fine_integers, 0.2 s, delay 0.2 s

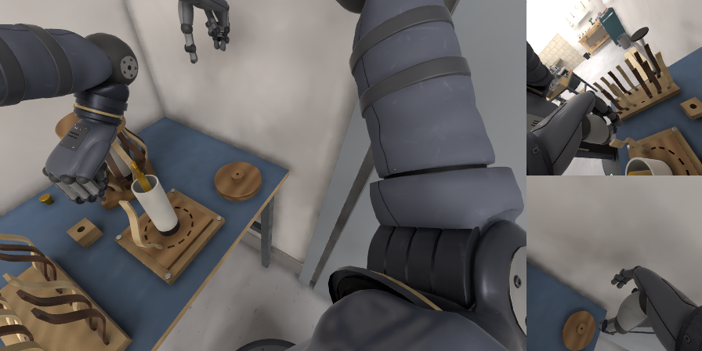R 625 -292 383, 0 0 -100, 34 -94 0, 72, tips 15 3 125, 24 90 126, 7 90 125, -10 40 66, -21 39 59. L 486 27 249, -4 8 -100, 44 -89 -9, 0, tips 9 -48 120, 21 -48 125, 6 -44 68, -10 -42 60, -22 -40 55. Base. Camera 113 -49 568, 53 -42 -73, -62 -79 0
62546,-29187,38266,30906,5435,-17,7165,1465,332,12454,2414,8984,12556,670,9009,12531,-977,4011,6605,-2103,3854,5937,48608,2716,24879,-29768,-6996,298,0,939,-4769,12027,2114,-4813,12491,589,-4389,6779,-977,-4155,6040,-2151,-4034,5459,0,0,0

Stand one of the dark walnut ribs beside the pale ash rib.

62544,-29174,38271,30905,5434,-16,7160,1460,361,12455,2412,9001,12555,667,9026,12533,-984,4011,6601,-2056,3843,5873,48826,4015,24850,-30352,-3508,148,1350,1168,-2708,12253,1952,-6747,12734,589,-4384,7348,-977,-4056,6541,-2160,-4031,5701,-5,-1,-1
